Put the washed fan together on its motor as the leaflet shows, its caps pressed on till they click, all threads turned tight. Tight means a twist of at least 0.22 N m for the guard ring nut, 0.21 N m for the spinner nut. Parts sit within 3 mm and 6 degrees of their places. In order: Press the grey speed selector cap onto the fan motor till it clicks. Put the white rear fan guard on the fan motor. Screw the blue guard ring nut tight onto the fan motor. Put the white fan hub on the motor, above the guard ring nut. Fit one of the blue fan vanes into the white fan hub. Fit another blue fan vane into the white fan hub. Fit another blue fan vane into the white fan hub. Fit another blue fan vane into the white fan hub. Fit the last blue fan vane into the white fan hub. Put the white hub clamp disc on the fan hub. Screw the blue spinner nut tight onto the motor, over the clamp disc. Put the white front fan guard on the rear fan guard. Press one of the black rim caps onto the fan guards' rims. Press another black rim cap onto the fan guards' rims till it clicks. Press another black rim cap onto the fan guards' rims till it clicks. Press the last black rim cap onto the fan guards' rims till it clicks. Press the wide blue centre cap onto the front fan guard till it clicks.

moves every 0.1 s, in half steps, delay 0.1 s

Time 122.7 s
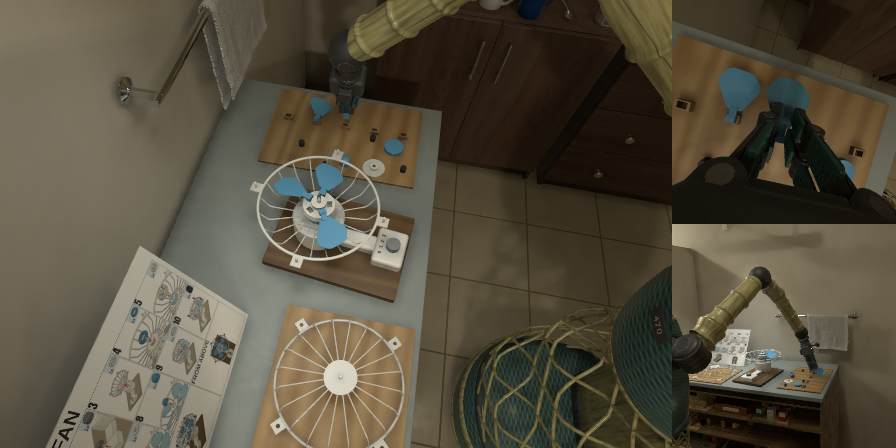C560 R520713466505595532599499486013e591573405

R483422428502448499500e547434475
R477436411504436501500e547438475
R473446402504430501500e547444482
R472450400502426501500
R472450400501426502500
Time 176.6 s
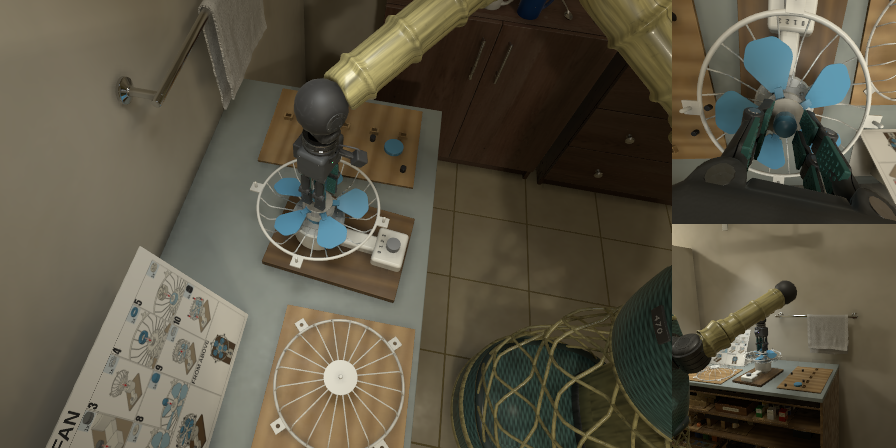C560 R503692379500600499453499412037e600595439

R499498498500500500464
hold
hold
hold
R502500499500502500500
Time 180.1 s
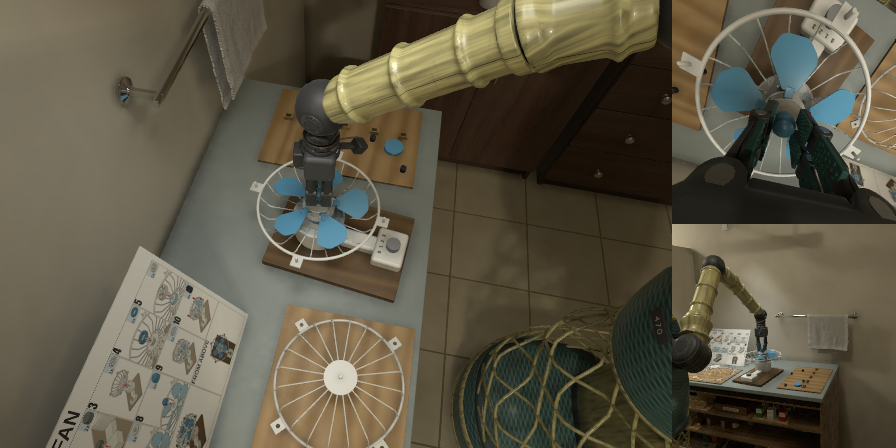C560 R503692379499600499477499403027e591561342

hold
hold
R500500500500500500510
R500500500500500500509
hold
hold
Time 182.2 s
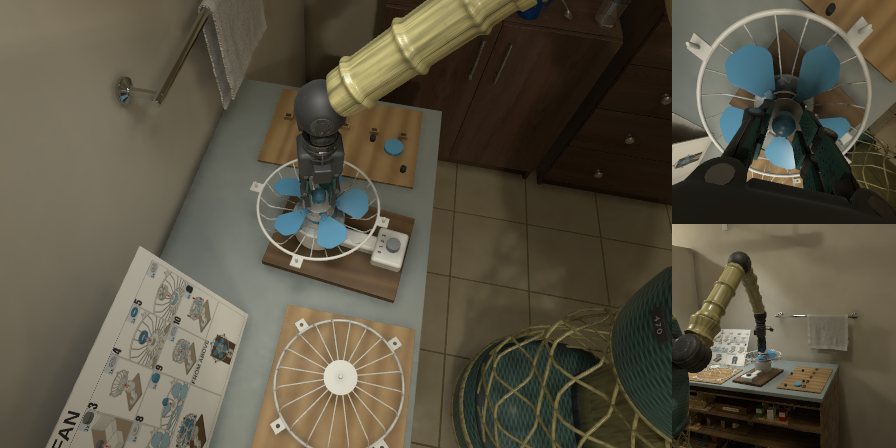C560 R503692379500600500595500532036e597559387

R502500499501388502500e509526585
R502500499501388502500
R499500498500388500500
R500500500500388500500e504538576
R500500500500388500500
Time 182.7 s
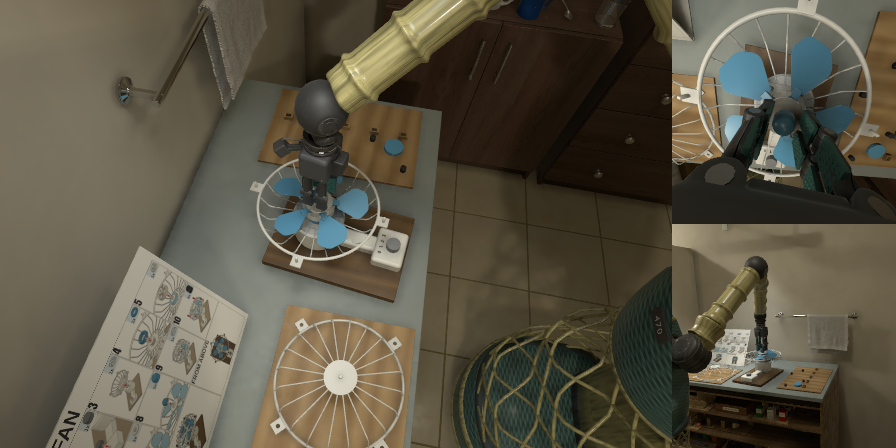C560 R503692379500600500517500598036e599567408

R500500500500388500500e506542567
R501500498501388502500
R499500498501386502500e503544558
R501500498500386500500
R500502500500388500500e502546549
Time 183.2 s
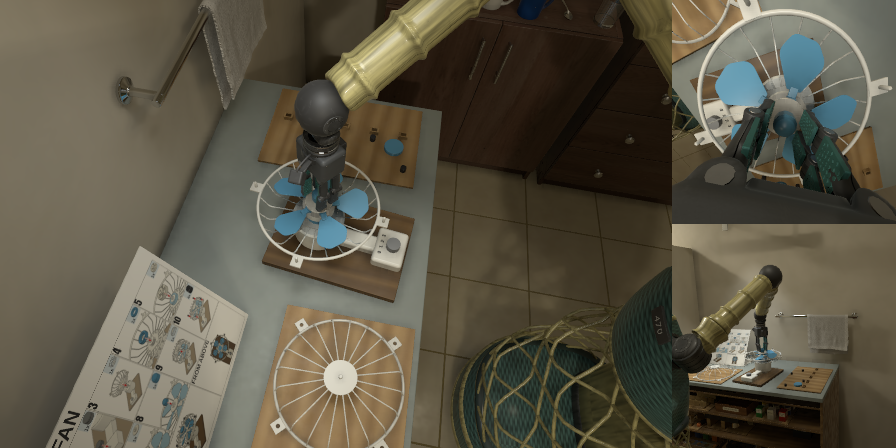C560 R503692379500600499422500562036e600578425

R500500500501390502500
R502500499501392502500e501542539
R501498498500392500500
R500502500502392499500e499540532
R499500498501392502500
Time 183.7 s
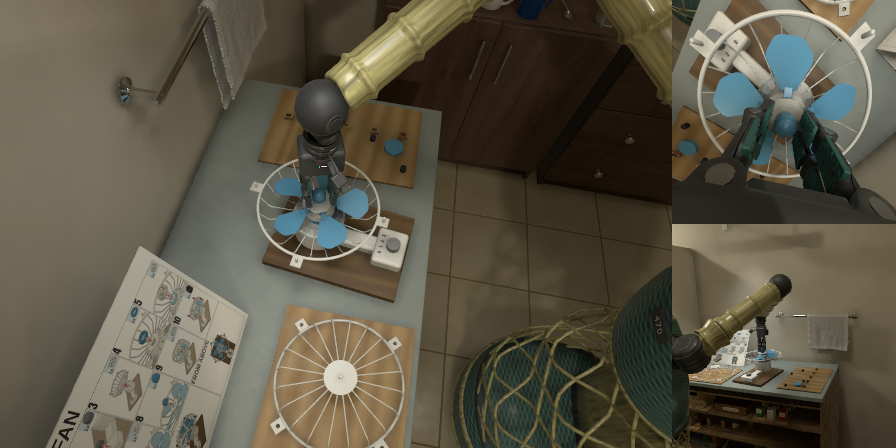C560 R503692379500600500406500465036e600589435

R502500499500392500500
R502500499500394500500e499534523
R499500498501394502500
R499500498501408502500e499530517
R500500500500450500500
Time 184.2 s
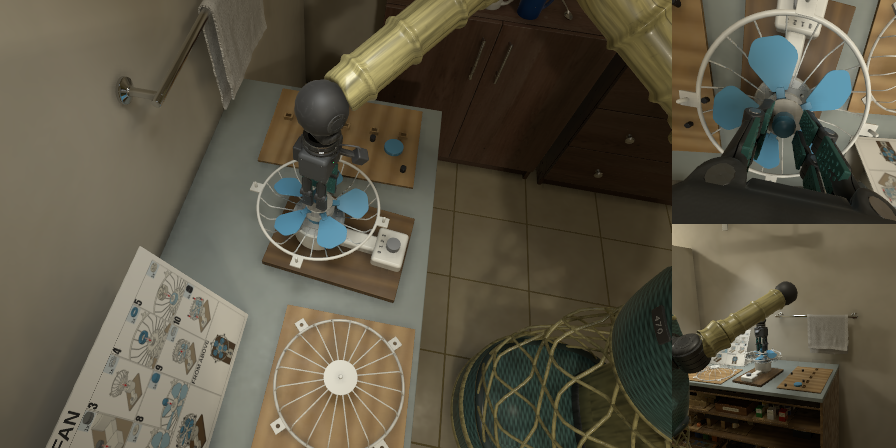C560 R503692379500600500476499403036e600598441

hold
hold
hold
hold
R502500499500500500464
hold
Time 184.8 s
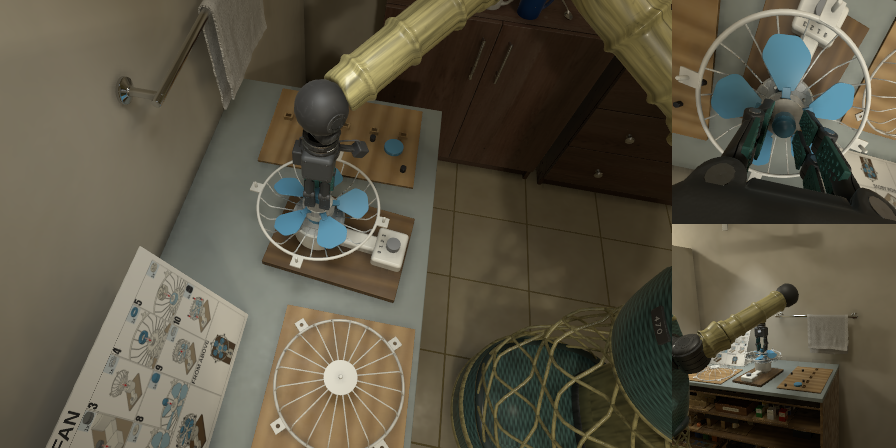C560 R503692379500600499482499402035e600599441

hold
hold
R500498500502516499500
R500498500502558499500
R500498500500592500500e499474484
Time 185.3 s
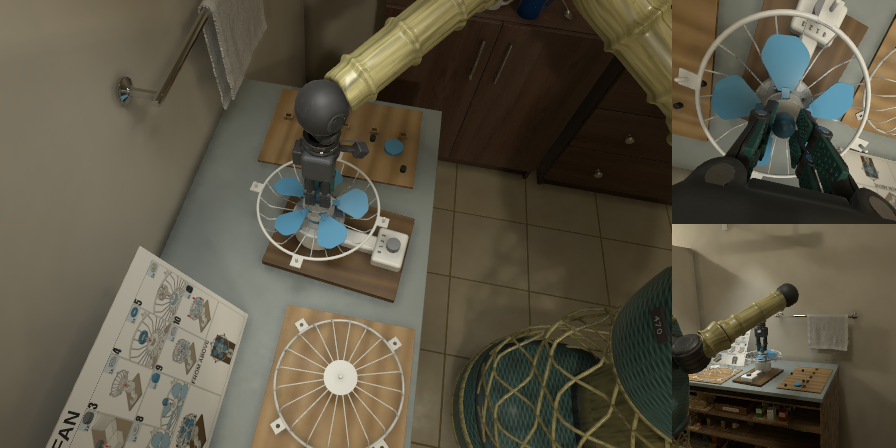C560 R503692379500600499472499404027e600597440

R500498500500604500500
R500498500500606500500e500468479
R500498500500608500500
R501498502499608498500
R502498501499608498500e501462468
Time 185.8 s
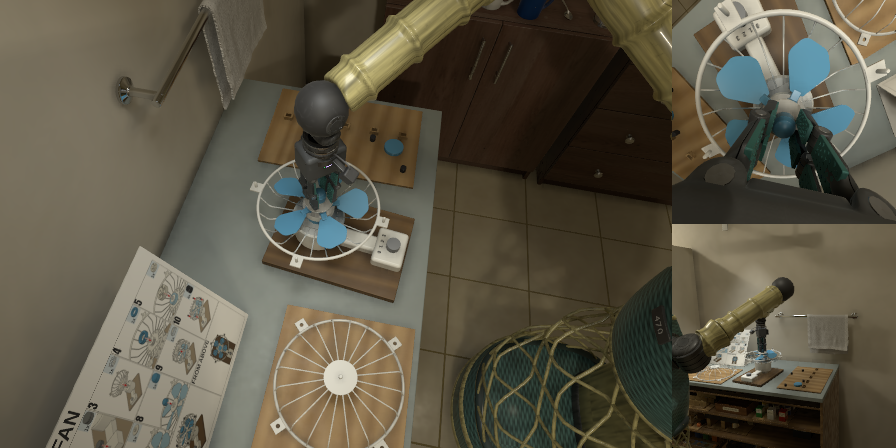C560 R503692378500600499405499470027e600588434

R502498501500610500500
R502498501501612498500e499460461
R502498501501612498500
R502498501501612498500e496456453
R504498501499612498500
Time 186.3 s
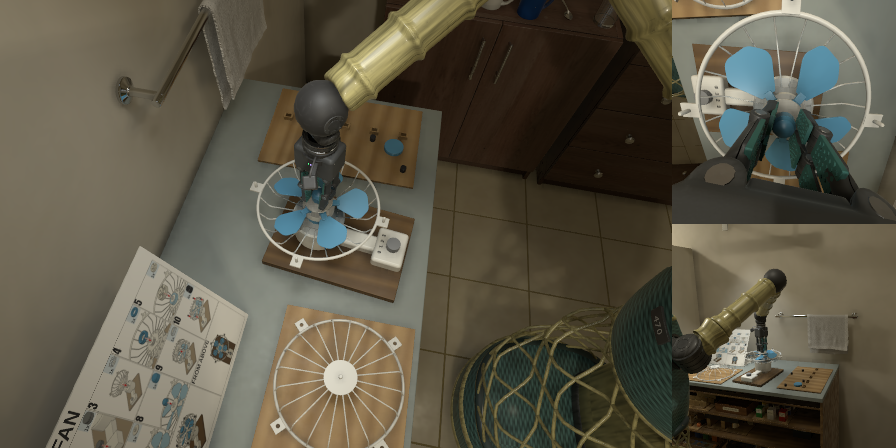C560 R502692379499600499426500567027e600577423

R504498501499612498500
R504498499501612498500e496458439
R504498499501612496500
R504498499499612496500
R504498499499612498500
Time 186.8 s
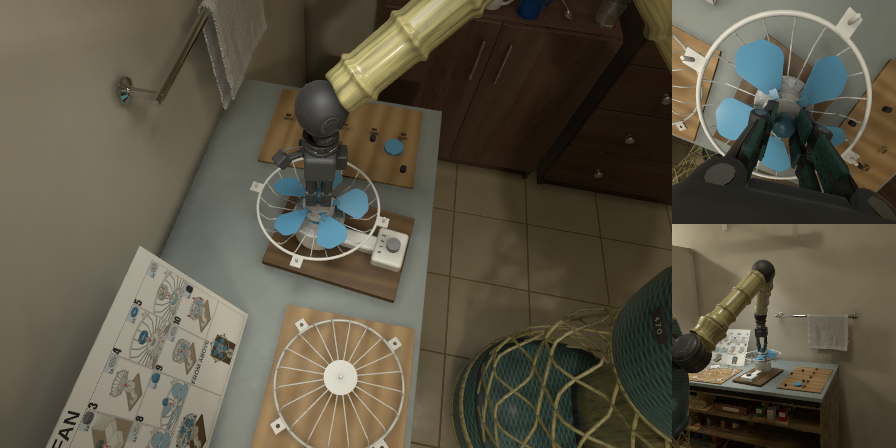C560 R502692379499600499521501598027e599566407

R504498499499612498500e494466425
R504498499499612498500
R504498499499612498500e493474421
R503498497499612498500
R503498497499612498500
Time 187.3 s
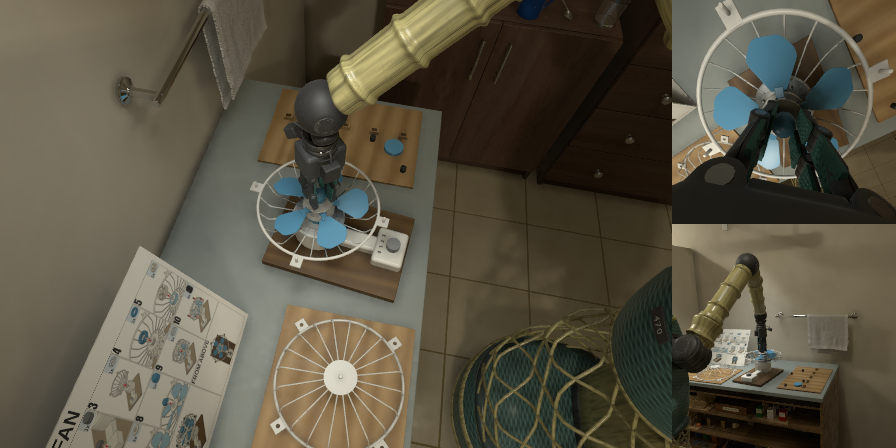C560 R502693379499600499595501530027e597559386

R503498497499612498500e489486414
R501498498501612498500
R501498498499610496500
R501498498499610496500e489502416
R501498498499612498500
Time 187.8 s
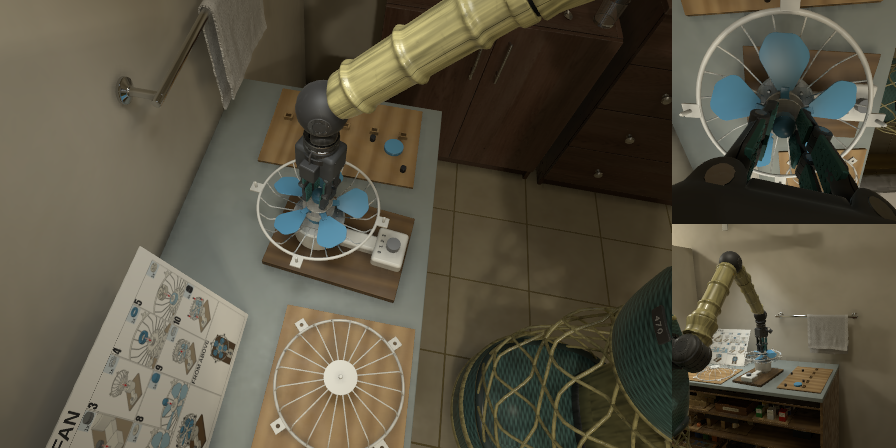C560 R503693379499600499573500432027e594557363

R501498498499606498500
R499498498499576498500e491510442
R499498498499546498500
R500498500500532500500
R500498500500530500500
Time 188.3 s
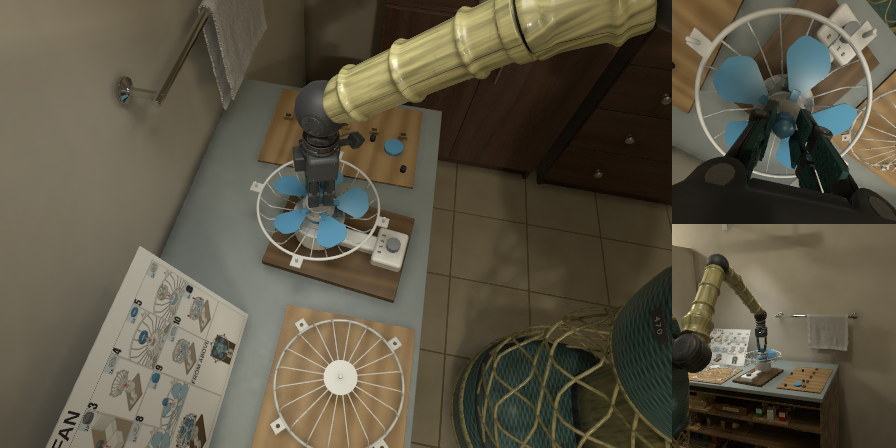C560 R503693379500600499510499401027e592559349

R500498500500530500500
R499498498500530500500
R500498500500524500500
R502498499500516500500
R500500500500498500500
